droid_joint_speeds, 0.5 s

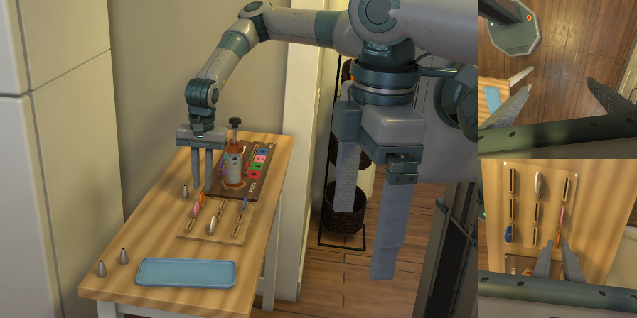R joints 87 58 -113 116 -103 68 -11, 499 -332 877, 0 0 -100, 95 -30 0, 20. L joints 6 108 16 131 -62 94 -136, 352 434 1214, 0 0 -100, 0 100 0, 128. Torso joints 780. Base. Camera 564 932 1548, -12 -90 -42, -99 11 3

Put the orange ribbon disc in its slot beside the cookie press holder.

[-0.04, -0.02, -0.01, -0.03, -0.03, -0.03, 0.00, 0.85, 0.00, 0.00, 0.00, 0.00, 0.00, 0.00, 0.00, 0.00, 0.000, 0.000, 0.000, 0.000]
